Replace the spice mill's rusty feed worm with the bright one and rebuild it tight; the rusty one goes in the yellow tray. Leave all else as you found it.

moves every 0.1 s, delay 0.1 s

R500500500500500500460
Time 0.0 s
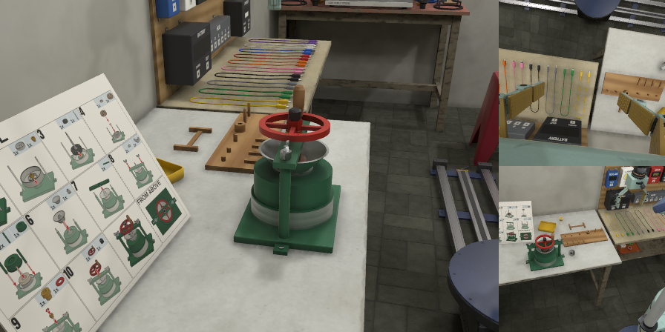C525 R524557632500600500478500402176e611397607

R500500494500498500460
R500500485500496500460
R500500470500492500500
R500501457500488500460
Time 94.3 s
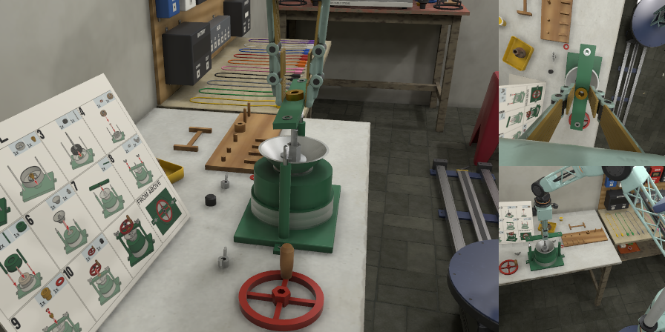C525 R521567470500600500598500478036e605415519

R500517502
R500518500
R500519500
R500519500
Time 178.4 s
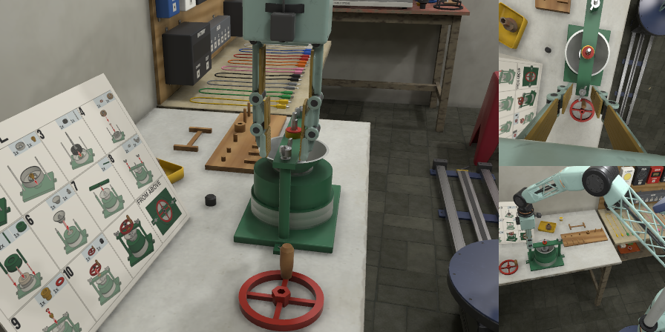C525 R515581446500600500598500478050e598433503

R493499490
R486499483
R484500483
R486501490
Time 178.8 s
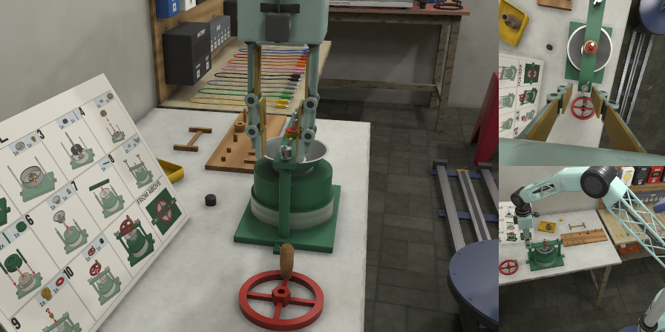C525 R512580443500600500598500478050e596436501

R481500498
R475500504
R479501509
R488500513
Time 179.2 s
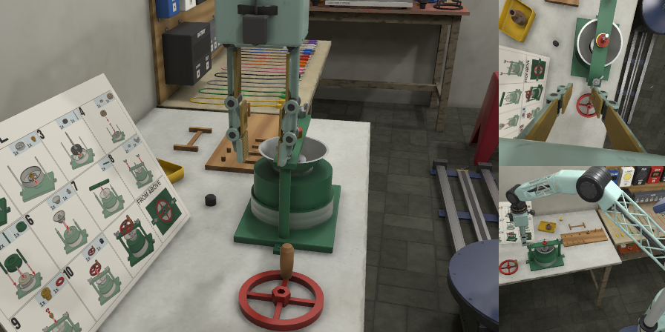C525 R505580441500600501598500478050e592443500

R500499527
R507500540
R511499534
R514499518
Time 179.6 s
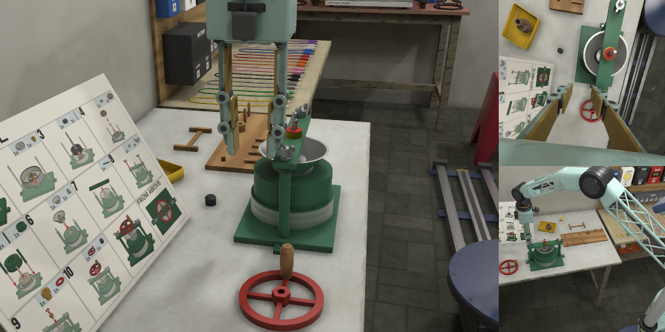C525 R503581451499600500598500478050e591439506

R520500502
R524500496
R521499491
R513500486
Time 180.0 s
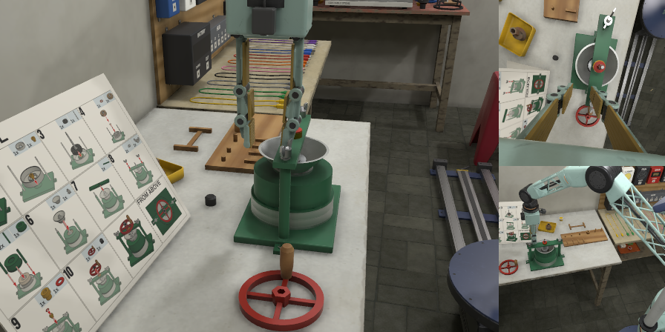C525 R511580454499600499598501478049e596431507

R502501472
R493500460
R489501466
R487501482
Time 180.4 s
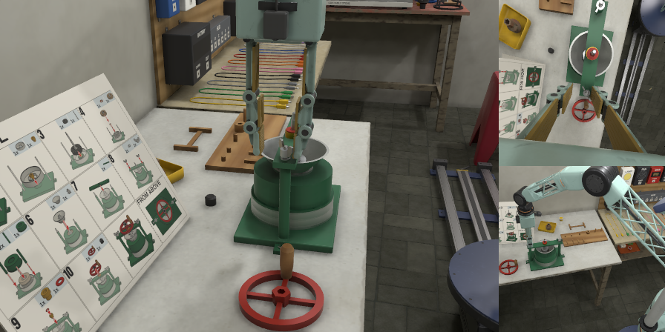C525 R511580442500600501598500478050e596438500

R480500498
R474500504
R478500509
R487500513
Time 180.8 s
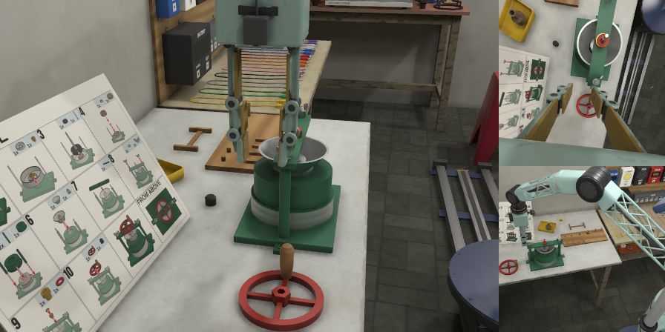C525 R504581441500600501598500478050e591444500

R500500527
R507500539
R511499535
R513499518
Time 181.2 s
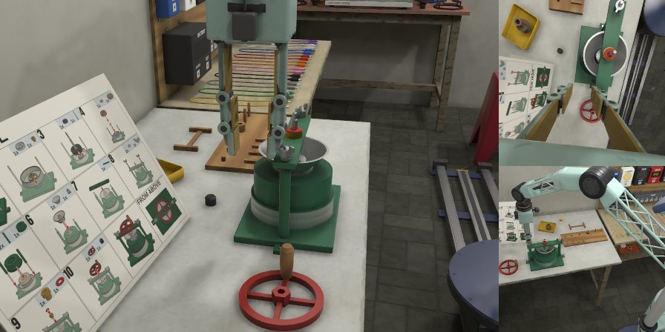C525 R503581451500600500598500478050e591439506

R519500502
R524500495
R521499491
R514499490
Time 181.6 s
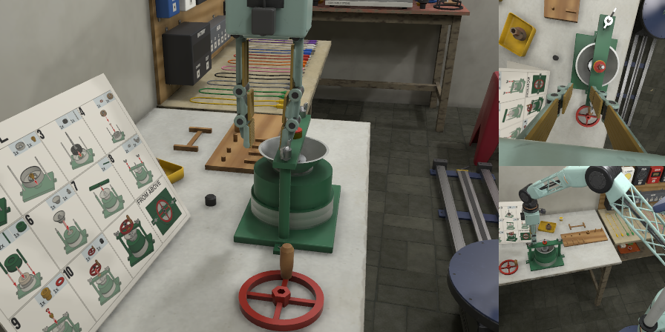C525 R511581454499600499598501478049e596431507

R506500493
R502500497
hold
hold
